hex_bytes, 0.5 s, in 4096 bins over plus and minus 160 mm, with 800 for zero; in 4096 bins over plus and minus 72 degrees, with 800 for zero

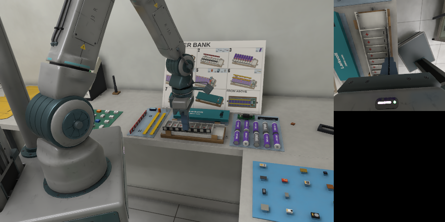R 31 452 756, 4 100 -1, -29 0 -96, 2. Base. Camera 501, -4 46 89, 100 8 0

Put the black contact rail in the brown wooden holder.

7ED80B83D7FB7D6800FFF800800800
